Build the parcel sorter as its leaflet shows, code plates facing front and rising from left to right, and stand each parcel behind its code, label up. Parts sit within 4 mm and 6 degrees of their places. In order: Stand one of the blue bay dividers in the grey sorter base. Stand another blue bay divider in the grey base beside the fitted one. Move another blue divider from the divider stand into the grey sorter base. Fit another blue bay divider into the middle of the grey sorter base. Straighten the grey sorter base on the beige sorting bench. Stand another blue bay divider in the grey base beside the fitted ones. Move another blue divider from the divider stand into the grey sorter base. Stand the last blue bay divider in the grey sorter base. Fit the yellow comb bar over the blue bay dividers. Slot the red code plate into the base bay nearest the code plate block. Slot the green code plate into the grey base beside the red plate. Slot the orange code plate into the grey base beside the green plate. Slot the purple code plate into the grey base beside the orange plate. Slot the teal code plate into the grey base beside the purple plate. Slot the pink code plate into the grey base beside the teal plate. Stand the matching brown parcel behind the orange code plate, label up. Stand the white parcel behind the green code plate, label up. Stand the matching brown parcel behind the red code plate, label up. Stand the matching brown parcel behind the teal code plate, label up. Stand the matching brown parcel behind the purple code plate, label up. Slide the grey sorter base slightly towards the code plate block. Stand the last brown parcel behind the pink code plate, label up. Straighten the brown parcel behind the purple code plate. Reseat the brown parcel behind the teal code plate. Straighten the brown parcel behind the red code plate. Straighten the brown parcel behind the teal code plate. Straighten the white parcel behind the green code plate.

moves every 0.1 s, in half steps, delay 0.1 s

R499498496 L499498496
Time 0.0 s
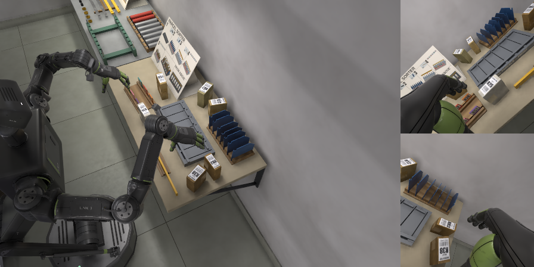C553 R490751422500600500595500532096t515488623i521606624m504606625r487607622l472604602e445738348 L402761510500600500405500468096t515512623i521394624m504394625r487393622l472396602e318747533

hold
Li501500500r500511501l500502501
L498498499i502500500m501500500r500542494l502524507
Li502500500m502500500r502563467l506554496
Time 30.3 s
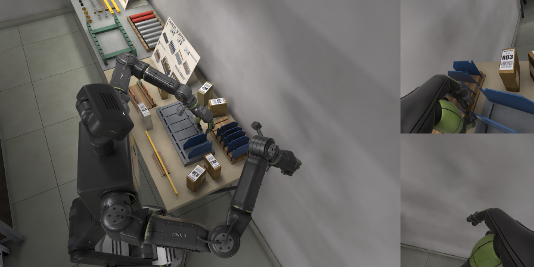C553 R575736387500600500598500521096t515488623i523606624m506606625r490540566l479539560e522722319 L513794476505599489401506511016t515469624i524438626m506438625r490460566l478461559e419731517

L526494511500436500500
L528494510499434498500
L529492512499434498500
L529492512500436500500
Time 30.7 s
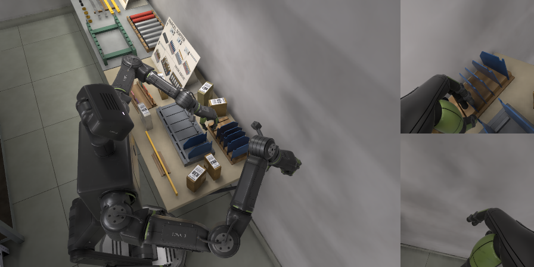C553 R575736387500600500598500521096t515488623i523606624m506606625r490540566l479539560e522722319 L519793479510599492407506463016t515469624i524438626m506438625r490460566l478461559e426736516

L528494510500436500500
L528494510500436500500
L526496511500436500500e572528476
L526496511500436500500e577524471
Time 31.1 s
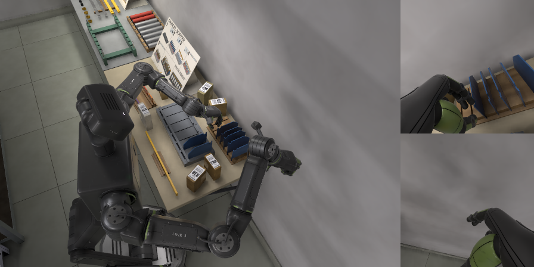C553 R575736387500600500598500521096t515488623i523606624m506606625r490540566l479539560e522722319 L525792482513599496431506428016t515469624i524438626m506438625r490460566l478461559e440743513

L528494510500436500500
L526494511500436500500
L526494511501436502500
L526496511501436502500
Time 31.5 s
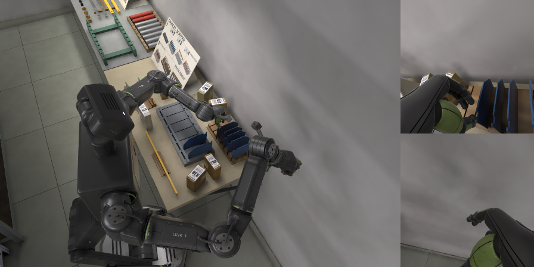C553 R575736387500600500598500521096t515488623i523606624m506606625r490540566l479539560e522722319 L532792485512599502480504402016t515469624i524438626m506438625r490460566l478461559e456748504

L528496510502436499500
L528496510502438499500e570490454
L526496511500438500500e571450464
L523494514500442500500e567440465
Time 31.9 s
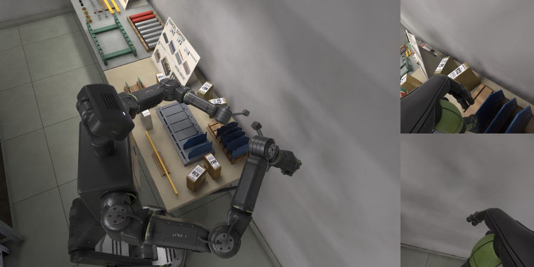C553 R575736387500600500598500521096t515488623i523606624m506606625r490540566l479539560e522722319 L537792487510599507522504402016t515469624i524438626m506438625r490460566l478461559e471746495

L521496513502450499500e557452462
L512508507502466499500e536480468
L505520503500484500500e515502481
L500518500500494500500
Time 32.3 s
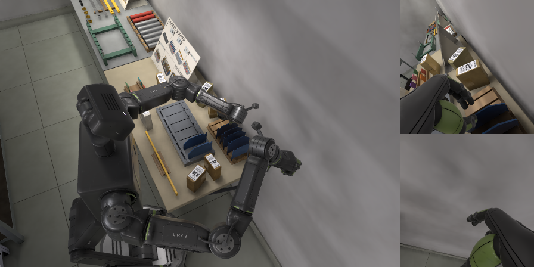C553 R575736387500600500598500521096t515488623i523606624m506606625r490540566l479539560e522722319 L541795489507599510548505412016t515469624i524438626m506438625r490460566l478461559e479740489

hold
hold
hold
L494518500
L491540498498502499500
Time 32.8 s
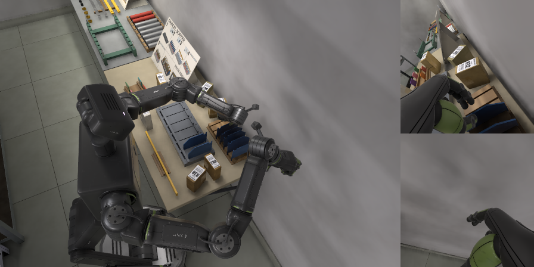C553 R575736387500600500598500521096t515488623i523606624m506606625r490540566l479539560e522722319 L541796489508599510548505412016t515469624i524438626m506438625r490460566l478461559e479741489

L492548500
L494538502
L496522499
hold
